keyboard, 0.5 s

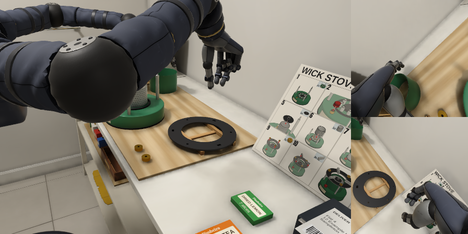R 102 218 657, 0 100 0, 67 0 74, 22, tips 15 28 125, 23 66 126, 6 66 126, -10 40 66, -22 39 60. L -80 344 1188, -1 100 0, -95 -1 -31, 96, tips 15 36 106, 21 -130 107, 4 -130 108, -12 -130 105, -31 -125 84. Base. Camera 479, 1 43 90, 100 -2 0

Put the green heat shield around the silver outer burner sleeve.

L> d27 f30 w83 q5
